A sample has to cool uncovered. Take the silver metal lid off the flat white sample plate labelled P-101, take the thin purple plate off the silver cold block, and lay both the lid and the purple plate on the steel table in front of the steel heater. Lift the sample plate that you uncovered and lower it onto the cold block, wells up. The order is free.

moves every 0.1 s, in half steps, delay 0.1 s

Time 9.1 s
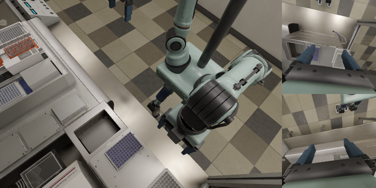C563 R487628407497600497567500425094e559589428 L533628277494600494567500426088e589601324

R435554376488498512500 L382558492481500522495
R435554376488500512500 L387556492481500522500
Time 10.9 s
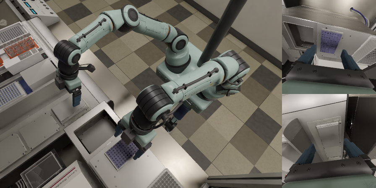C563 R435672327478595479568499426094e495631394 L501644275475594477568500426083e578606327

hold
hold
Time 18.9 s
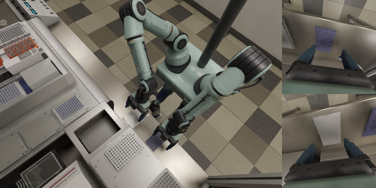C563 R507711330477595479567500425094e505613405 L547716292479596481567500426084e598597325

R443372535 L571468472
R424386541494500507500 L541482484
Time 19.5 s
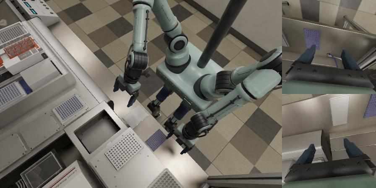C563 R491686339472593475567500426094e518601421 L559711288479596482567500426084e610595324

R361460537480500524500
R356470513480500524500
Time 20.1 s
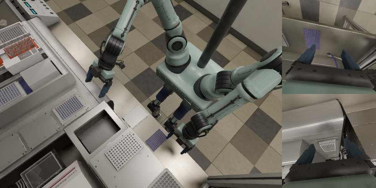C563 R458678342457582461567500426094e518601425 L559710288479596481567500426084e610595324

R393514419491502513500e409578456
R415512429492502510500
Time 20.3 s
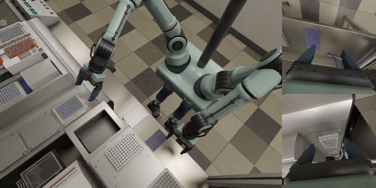C563 R446678335454578458567500426094e506610421 L559710288480596481567500426084e610595324

R439510444493502508500
R466506465
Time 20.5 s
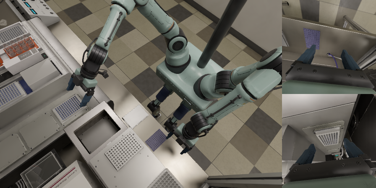C563 R439679329452576457567500425094e501615417 L559711288480596481567500426084e610595324

R485502482497500503500
hold
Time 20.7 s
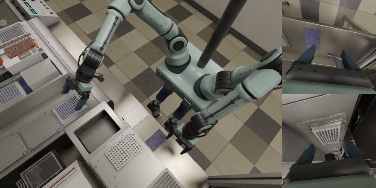C563 R436680327451575456567500425094e500617416 L559710288480596481567500426084e610595324

hold
hold
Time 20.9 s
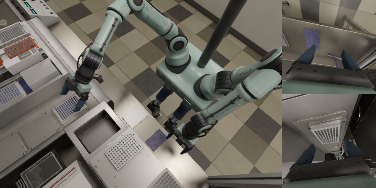C563 R436680326450574456567500425094e500617416 L559710288479596481567500426084e610595324

R494514492
R487526486
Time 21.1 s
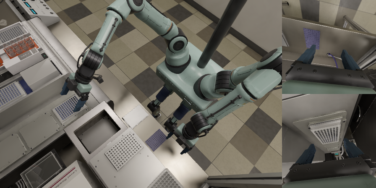C563 R436680326450574455567500425094e500617416 L559710288479596481567500426084e610595324

R483536481
R481534482
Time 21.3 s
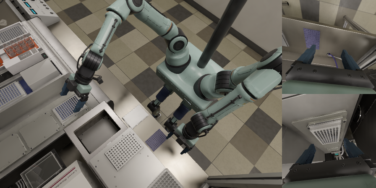C563 R435681326450574455567500425094e499618415 L559710288479596481567500426084e610595324

R483532486
R488526488
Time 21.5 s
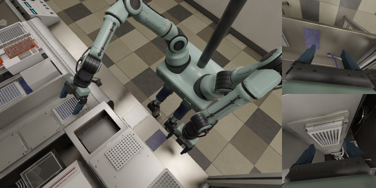C563 R433684324450574456567500425094e498620413 L559711288480596481567500426084e610595324

R492518493
hold
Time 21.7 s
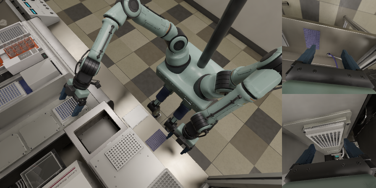C563 R432687323450574456567500425094e496622412 L559710288480596481567500426084e610595324

hold
R500502500
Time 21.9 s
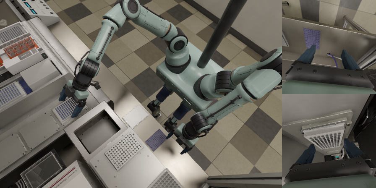C563 R432688322450574455567500425094e496622411 L559711288480596481567500426084e610595324

hold
hold
R500500500500500500493
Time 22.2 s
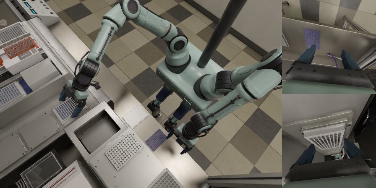C563 R432688322450574455567500425094e496622411 L559710288479596481567500426084e610595324

R500500500
hold
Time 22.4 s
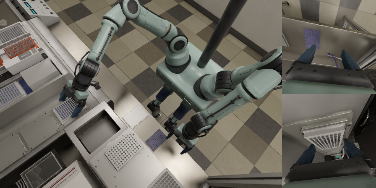C563 R432688322450574455567500425087e496622411 L559710288479596481567500426084e610595324

R500500500500500500493
hold
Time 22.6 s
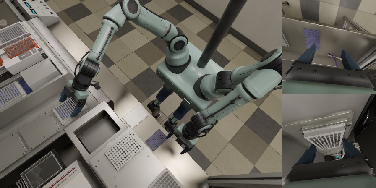C563 R432688322450574455567500425080e496622411 L559710288480596481567500426084e610595324

R500500500500500500493
hold
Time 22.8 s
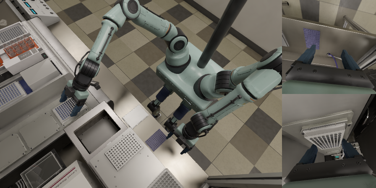C563 R432688322450574455567500425080e496622411 L559710288479596481567500426084e610595324

hold
R500490500
R500472500
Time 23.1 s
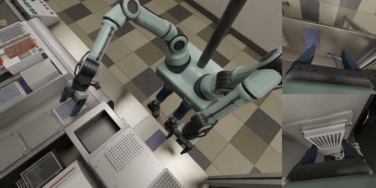C563 R432688322450574455567500425079e496622411 L559711288480596481567500426084e610595324

R500456500
R500448500
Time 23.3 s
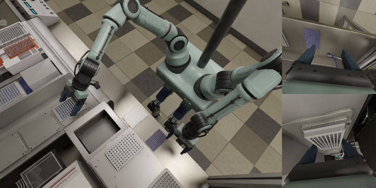C563 R432685322450574455567500425079e497622412 L559710288480596481567500426084e610595324

R500456500
R500470500
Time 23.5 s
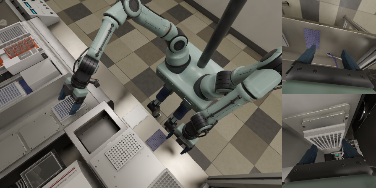C563 R432681322450574455567500425079e497620412 L559710288479596481567500426084e610595324

hold
R500496500
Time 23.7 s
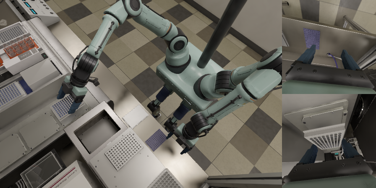C563 R432679322450574456567500425079e498620412 L559710288479596481567500426084e610595324

hold
hold
R507478501
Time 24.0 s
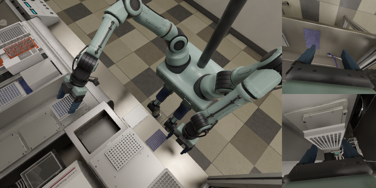C563 R432679322450574455567500425079e498620412 L559711288480596481567500426084e610595324

R514454502
R524418504
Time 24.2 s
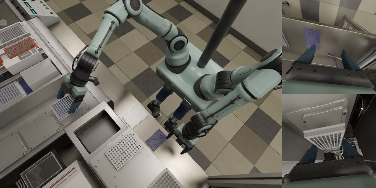C563 R432677323450574455567500425079e499619413 L559711288480596481567500426084e610595324

R534394507e530462517
R545378502
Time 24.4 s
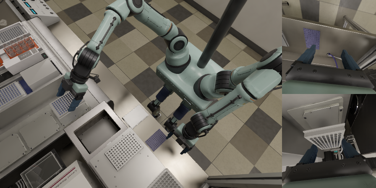C563 R434671323450574455567500425079e500617413 L559710288480596481567500426084e610595324

R558374491
R573384471
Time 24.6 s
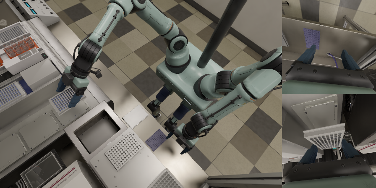C563 R437661323450574455566500425079e502614415 L559710288479596481567500426084e610595324

R586400452
R595426433500498500500
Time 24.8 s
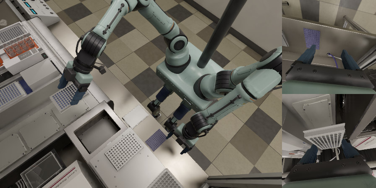C563 R445650320450574455567500425079e507609414 L559711288480596481567500426084e610595324

R601450419
R601474408
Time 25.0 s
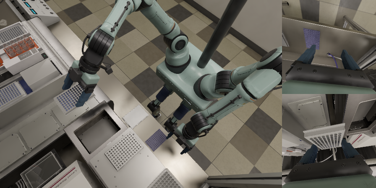C563 R453645314450574455567500426079e509608410 L559711288480596481567500426084e610595324

R602490401e504512428
R602498396e503518420
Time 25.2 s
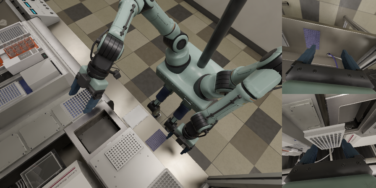C563 R459644309450574455567500426079e510608408 L559710288480596481567500426084e610595324

R602502396
R602502396
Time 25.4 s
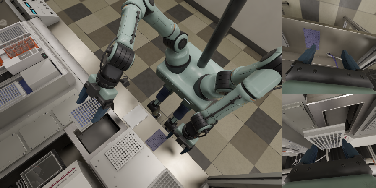C563 R467644300450574455567500426079e510610402 L559711288480596481567500426084e610595324

R602504396
R604504395
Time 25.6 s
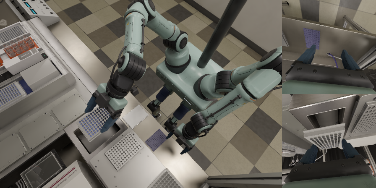C563 R476644292450574455567500426079e511611394 L559710288480596481567500426084e610595324

R601506399
R594510407
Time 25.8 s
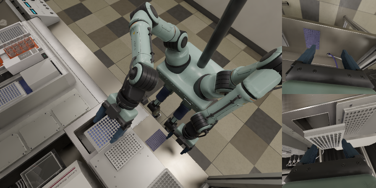C563 R486645282451574455567500426079e515614382 L559711288480596481567500426084e610595324

R579518422
R555526446
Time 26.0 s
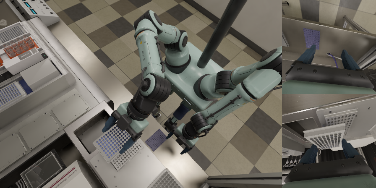C563 R492645277451574455567500426079e517615378 L559711288480596481567500426084e610595324

R532532468e508520470
R511534486
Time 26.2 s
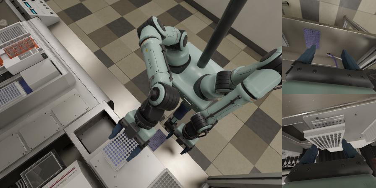C563 R496648272450574455567500426079e520617373 L559711288480596481567500426084e610595324

R505530496
hold
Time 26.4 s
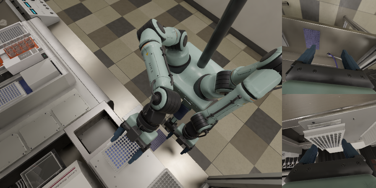C563 R497651271450574455567500426079e520619371 L559711288480596481567500426084e610595324

hold
hold
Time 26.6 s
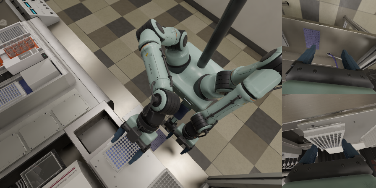C563 R497652271450574455567500426079e520619372 L559710288479596481567500426084e610595324

R500502500
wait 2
R500502500500500500514
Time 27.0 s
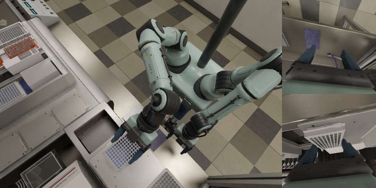C563 R497652271450574455567500426079e520619372 L559710288479596481567500426084e610595324

hold
hold
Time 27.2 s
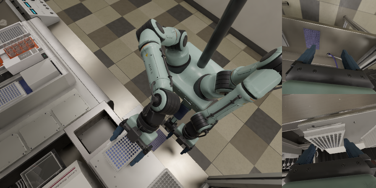C563 R497652271450574455567500426093e520619371 L559711288480596481567500426084e610595324

R498500501
R503492503
R511478510
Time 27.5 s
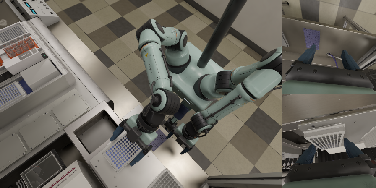C563 R497652271450574455567500426093e520619372 L559711288480596481567500426084e610595324

R522464523
R531456539
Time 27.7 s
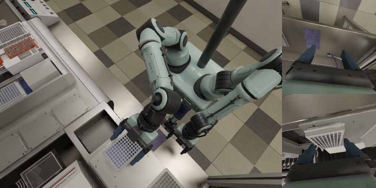C563 R498650272450574455567500426093e520618372 L559711288480596481567500426084e610595324

R538460560
R544466581
